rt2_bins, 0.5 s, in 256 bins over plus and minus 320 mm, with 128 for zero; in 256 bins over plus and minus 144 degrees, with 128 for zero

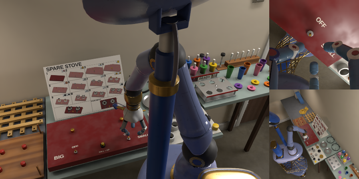R 307 223 123, 0 1 -100, 57 -82 -1, 42, tips 0 -29 147, 25 14 146, -25 14 146. Base. Camera -416 198 948, 78 2 -63, 2 -100 -1

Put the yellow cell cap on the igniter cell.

0 143 74 125 128 128 145 180 128 128 128 128 128 128 128 128 128 128 128 128
